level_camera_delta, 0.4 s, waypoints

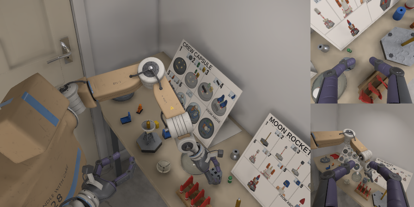R -103 880 680, 50 7 86, 85 -20 -48, 32, tips 0 -25 146, 0 24 147. L 206 1231 873, 54 84 -1, -14 8 -99, 31, tips 0 24 146, 0 -23 146. Base. Camera 1362, -1 70 71, 100 2 0

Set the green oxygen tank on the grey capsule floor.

R500500502500500500501t500500500i500500501 L535545550490477495501t500500500i500500500 B500500500
